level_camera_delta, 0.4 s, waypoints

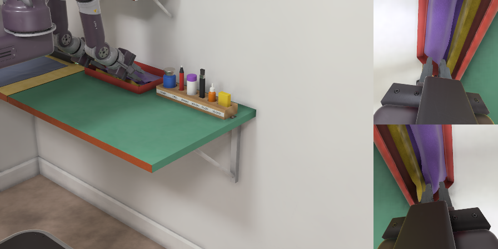R -169 719 1858, 53 62 58, 41 -78 47, 18. L -317 721 1985, 52 62 59, -42 78 -46, 18. Base. Camera 767, 0 44 90, 100 0 0

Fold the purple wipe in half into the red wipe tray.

R467449450500500500534 L454448460500500500534 B500500500
